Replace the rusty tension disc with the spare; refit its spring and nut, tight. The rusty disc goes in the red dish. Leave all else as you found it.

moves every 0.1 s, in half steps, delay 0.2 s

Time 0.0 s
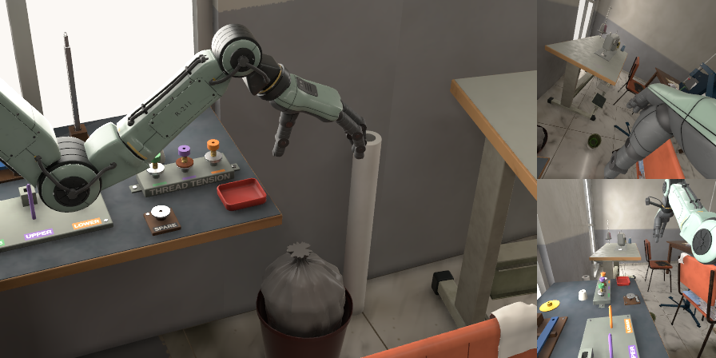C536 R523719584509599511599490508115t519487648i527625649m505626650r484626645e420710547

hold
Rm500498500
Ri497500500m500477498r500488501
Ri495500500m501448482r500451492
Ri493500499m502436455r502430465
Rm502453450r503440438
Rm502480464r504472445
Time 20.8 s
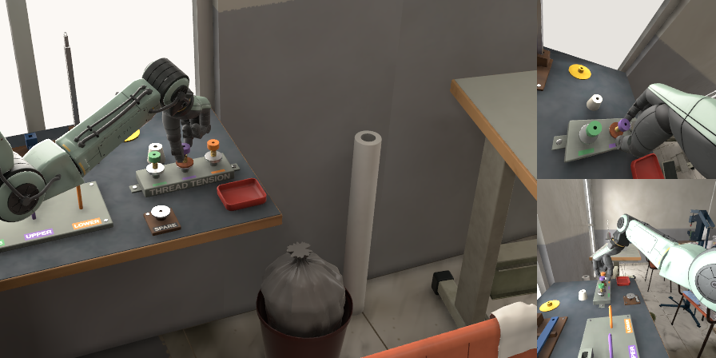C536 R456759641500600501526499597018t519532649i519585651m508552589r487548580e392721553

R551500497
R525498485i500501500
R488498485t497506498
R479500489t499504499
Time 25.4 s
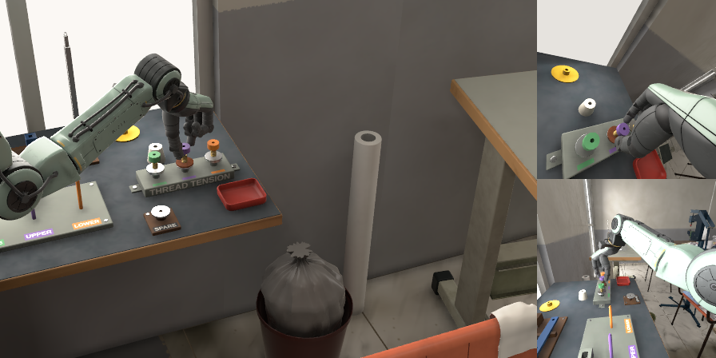C536 R458760643500600500541500591018t520530649i520582650m508552589r487548580e392721554

hold
Rt500505500i501494500
Rt499500500i500495500
Rt500503499i500497499
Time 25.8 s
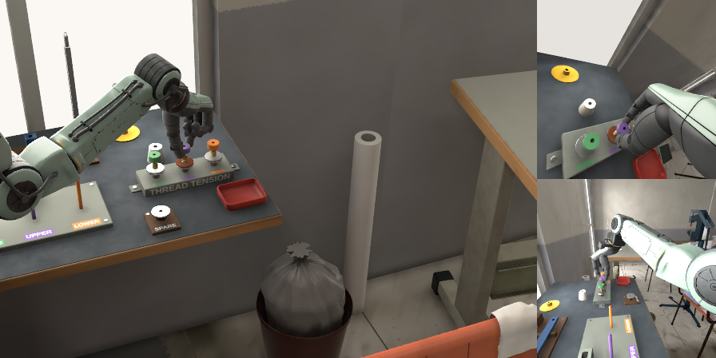C536 R458760643500600500541500591010t520535649i521577650m508552589r487548580e391721554

Rt500508498i500493498m500500498r500500498
Rt501514496i501489496m500499496r500500496
R500500500500486500500i502488496
R500500500500460500500t501514496i502487496m500500496r500500496
R500500500500442500500t501513497m500500496r500500497
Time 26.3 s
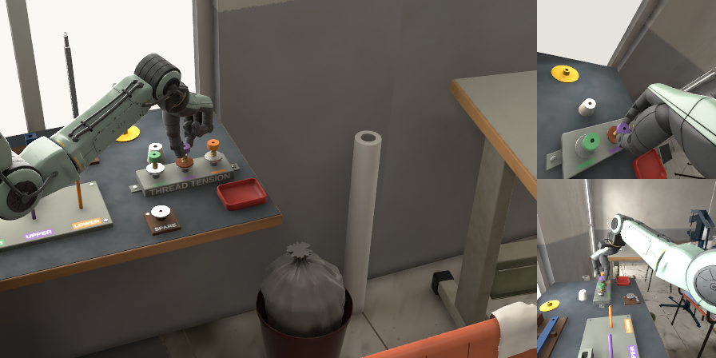C536 R458760643500600500541500591008t520536649i521575650m508552588r487548578e391721554

R500500500500436500500m500500496r500500497
R500500500500430500500m500500496r500501497
R500498500501426502500
R502500499501424502500m500500496r500501497
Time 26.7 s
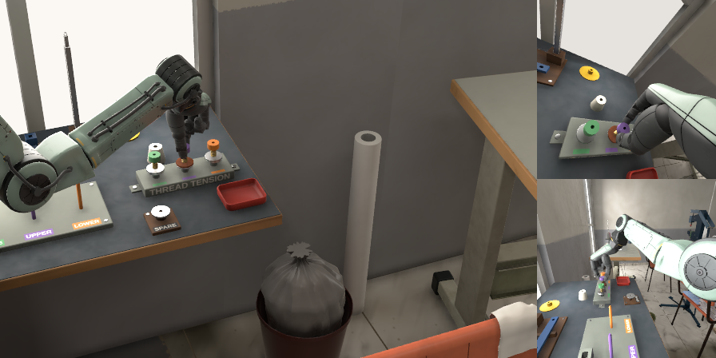C536 R458760643501600500496500600007t520537649i521575650m508552582r487548573e402716559

R500500500500420500500
R500498500498420501500m500501497r500501497
R500500500498424501500
R500498500498432501500
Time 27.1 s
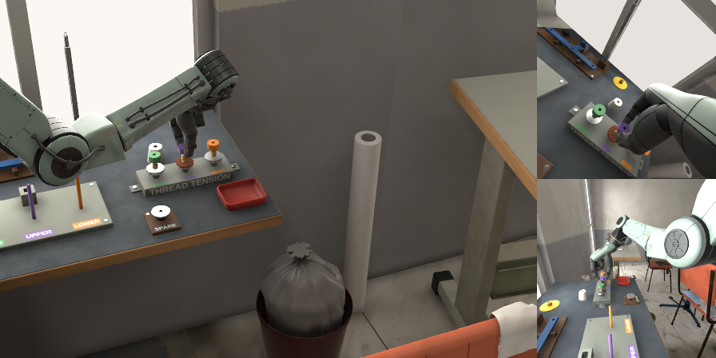C536 R458760644500600501440500580007t520537649i521575650m509552578r487550570e416705569

R499496498500458500500m500502499r500502499
R499494498500486500500
hold
hold
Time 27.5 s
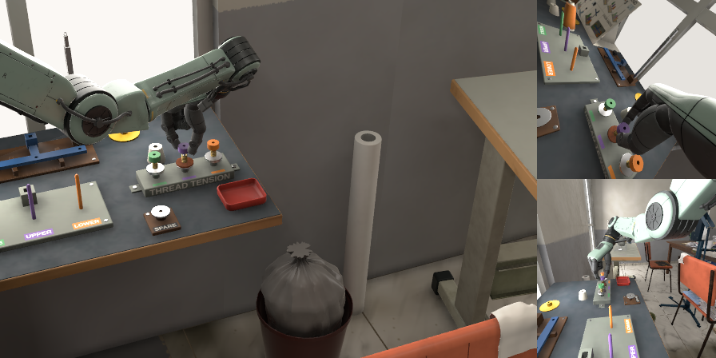C536 R458759644500600501413500549008t520537649i521575650m509554576r487551568e422697576

hold
R501500502
R500496500
R497484497
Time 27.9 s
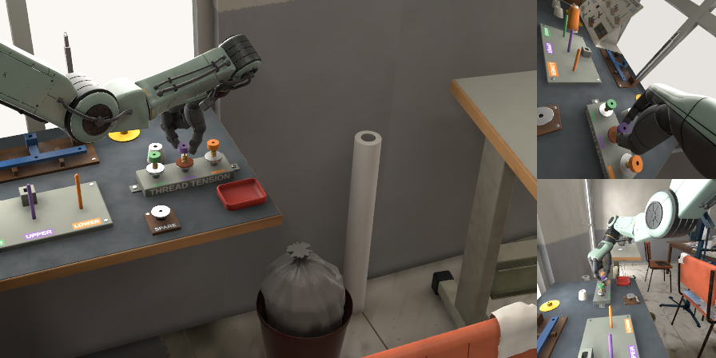C536 R458759643500600500413500550009t520537649i521575650m509554576r487552567e422697577

R493474489
R482476470500502500500
R468486449498504501500
R453496438499506502500
